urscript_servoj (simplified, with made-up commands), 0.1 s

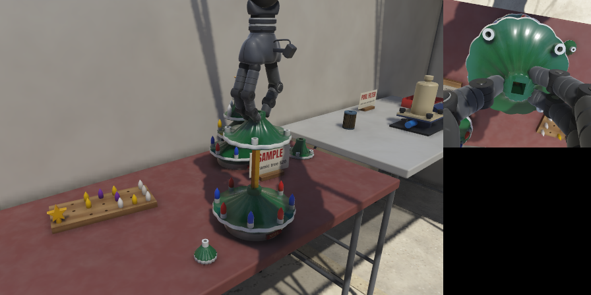R joints -24 108 8 130 -66 1 75, 485 -526 1055, 0 1 -100, 49 87 1, 27, tips 0 -26 176, 15 23 178, -15 24 178. Torso joints 838. Base. Camera 337 239 1268, 28 -89 -37, -95 -30 0
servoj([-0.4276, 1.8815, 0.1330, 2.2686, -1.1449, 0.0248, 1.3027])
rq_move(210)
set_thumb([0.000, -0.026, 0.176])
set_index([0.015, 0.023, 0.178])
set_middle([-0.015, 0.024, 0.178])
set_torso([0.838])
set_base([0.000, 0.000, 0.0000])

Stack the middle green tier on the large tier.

servoj([-0.4683, 1.8799, 0.1376, 2.2604, -1.1198, 0.0010, 1.2956])
rq_move(234)
set_thumb([0.000, -0.004, 0.168])
set_index([0.015, 0.005, 0.172])
set_middle([-0.015, 0.006, 0.172])
set_base([0.000, 0.000, 0.0002])
